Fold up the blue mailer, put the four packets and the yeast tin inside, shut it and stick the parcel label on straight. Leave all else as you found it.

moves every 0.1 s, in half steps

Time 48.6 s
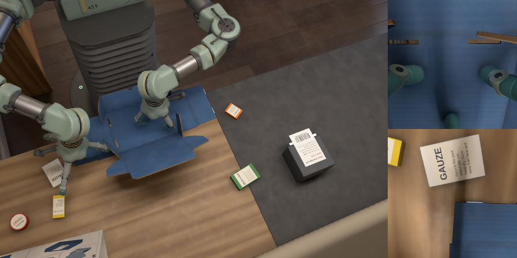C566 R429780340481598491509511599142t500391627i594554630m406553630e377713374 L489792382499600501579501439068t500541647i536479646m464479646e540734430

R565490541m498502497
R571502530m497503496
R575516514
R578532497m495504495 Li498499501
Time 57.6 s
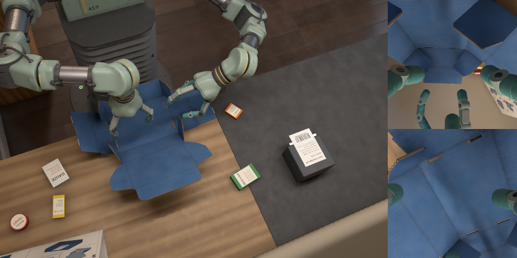C566 R472761368500600500555500584099t500436647i546527646m453528646e402705376 L508761380422556470559545433068t500542647i536479647m463479647e565755462

R542570505498514499500t500509500i489494500m511494500 L496502441515488573500
R529576506501510498500t500510500i490494500m510494500 L488502447523488567500
R516582502t500510500i490494500m510494500 L486502455529490560500
R507584504501504498500t500510500i491495500m510494500 L486502461527492551500
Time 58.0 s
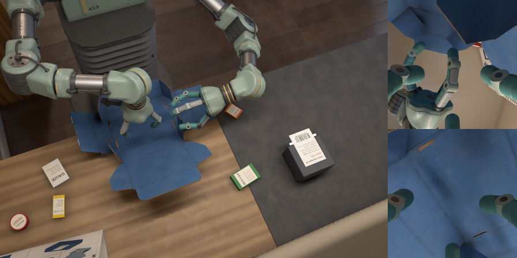C566 R478772368500600500560500580073t500448647i534520647m465521646e407713375 L507761372409528469541569441068t500542647i536479647m463479647e558764458

R501582502t500510500i496497500m504497500 L488502474521494537500
R499578502t500512500i497498500m504497500 L492500485
R497572503t500512500m503498500
R498564501t500502500m502499500
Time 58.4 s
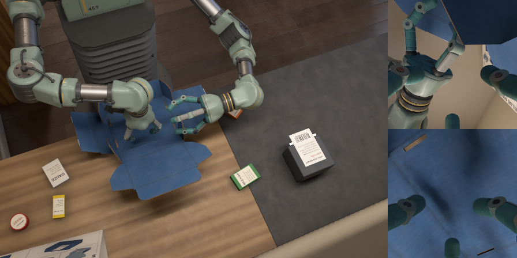C566 R478785368500600500561500579054t500461647i528516646m471517646e408721374 L506761368406516469531580449068t500542647i536479647m463479647e555768455

R498552501t500508497i488493496m513493496
R498540501t500504499i499500500m501500500
R498532501t500509498i493496498m507496498
R498528501t500515496i486492494m514492494
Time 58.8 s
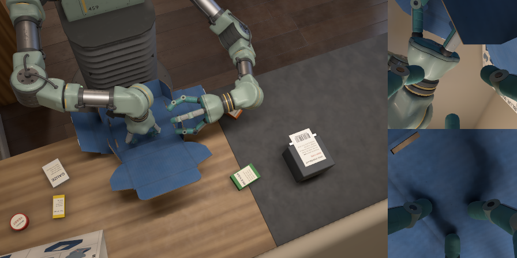C566 R478792368500600500561500579042t500468645i523514645m476514645e408726374 L506761368406516469531580449068t500542647i536479647m463479647e555768455

R498520501t500500501i504502501m496502501
R497514503
Rt500491504
Rt500490504i510506503m491506503
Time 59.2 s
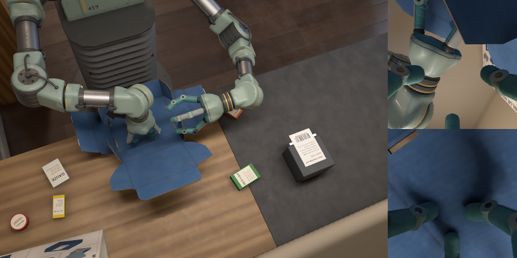C566 R478793368500600499561500579034t500474644i521512644m478512644e408726374 L505761368406516469531580449068t500542647i536479647m463479647e555768455

Rt500490504i510506503m491505503
Rt500489504i510506503m491506503
Rt500488504i510506504m491506503
Rt500487504i509506504m491506503
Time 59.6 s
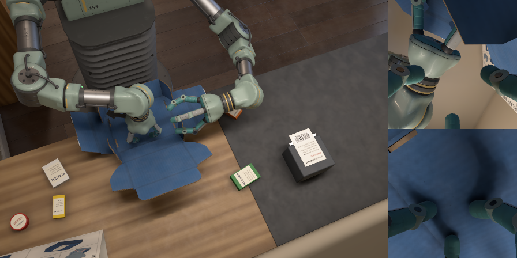C566 R479793369501600499561500579042t500472646i526514645m474515645e408726374 L505761368406516469531580449068t500542647i536479647m463479647e555768455

Rt500487504i509506504m492505503
Rt500487503 L499498498
Ri509506503
Rt500488502
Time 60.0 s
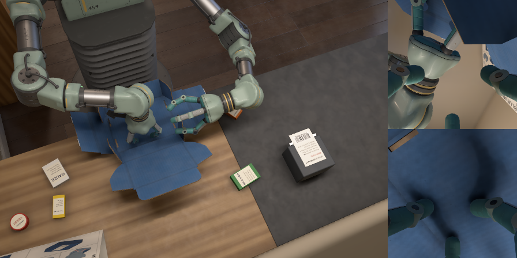C566 R479792368501600499561500579047t500469647i527515646m472517647e408726374 L506761368406516469531580449068t500542647i536479647m463479647e555768455

Ri509506503m494503502
Ri509507503 L496498501
Ri510507503
hold
Rt500493502 L497516503
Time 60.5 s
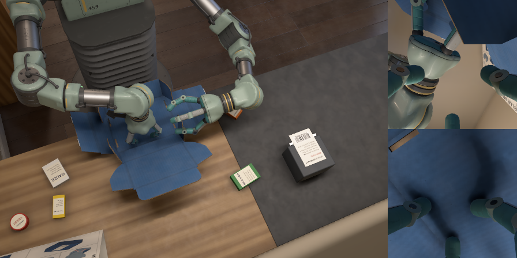C566 R479792368501600499561500579049t500466647i527515646m472517647e408726374 L505761368406516469531580449068t500542647i536479647m463479647e555768455

Rm495502502 L495546509
Ri511507503 L491558518
Rt500494502 L486542529
Rt500495501i511507502 L481516538
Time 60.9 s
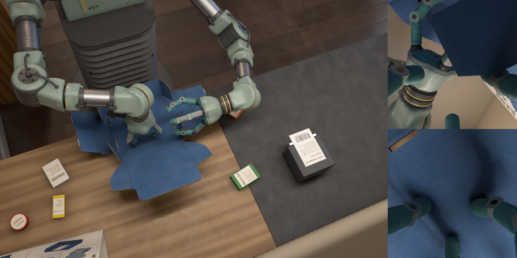C566 R479792368501600499561500579050t500466647i527516647m472517647e408726374 L505768370406516469531580449068t500542647i536479647m463479647e554772457

L479496546
Ri510507502m495501501 L477496547
Rt500496501 L478500548
L480504544t500502500e503524534
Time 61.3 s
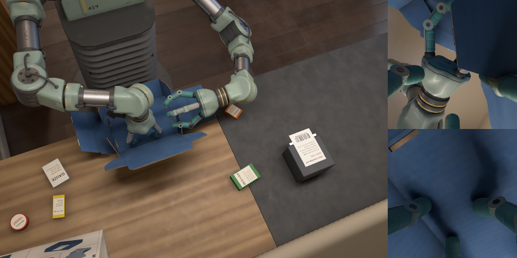C566 R479792368501600499561500579051t500466647i529517646m472517647e408726374 L502767377406516468531580448067t500540647i536479647m463479647e557774464

Rt500497501 L480506542
R491506504m496500501 L482512536t500503500
R481482507t500498501 L483520531
R470450517i508506503 L487522523t500503500
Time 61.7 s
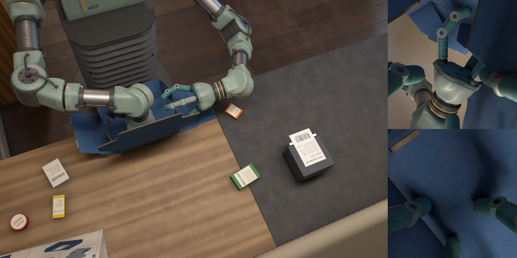C566 R478792369500600500561500580054t500465648i530519647m470517647e408726374 L500768382406516468531580448067t500540646i536479647m463479647e557777469

R461412529t500500499i506504502 Lt500504500
R456384548t500503499i497497499m502499499 L493514509t500507500
R452380570t500504499i493494498m504499499 Lt500509501
R452394591501502498500i492494498 Lt500510501
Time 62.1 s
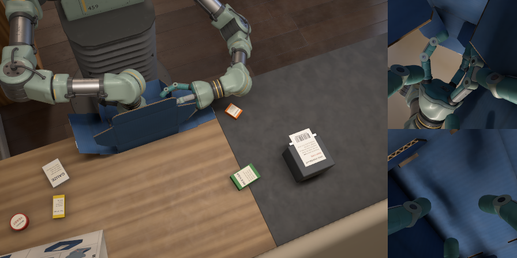C566 R472778374501600500561500579055t500466647i533519648m470516647e402717373 L499770384406516468531580448065t500537646i536479647m463479647e557779471

R453414610499504496500 Lt500511501
R453436624498506491500 Lt500512501
R453458634497510487500
R455478641498512483500 Lt500513501
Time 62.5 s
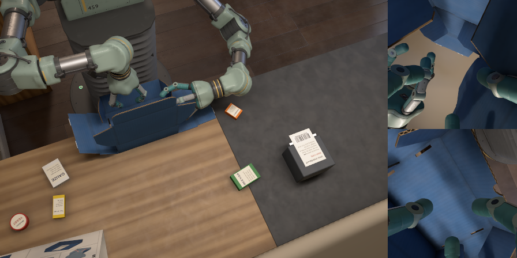C566 R466767391504600498563499578049t500468647i528516647m472516647e396711374 L499770384406516468531580448066t500538646i536479647m463479647e557779471

R461496643498514479500 Lt500513501
R475524636497516474500 L498512499t500514501
R494558621494520469500 L497514503
R515586597494522467500 L495514505t500514500
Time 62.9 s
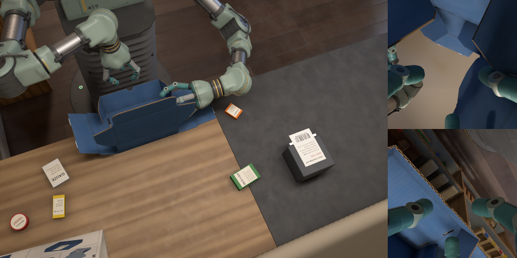C566 R462769411516599495568493573049t500468647i528516647m472516647e397715373 L499770385407516468531580448067t500540647i536479647m463479647e557779471

R531604569494520467500 Lt500514500
R540606534495516474500 L498514501t500514500
R544598500497510481500
R540568474497504487500
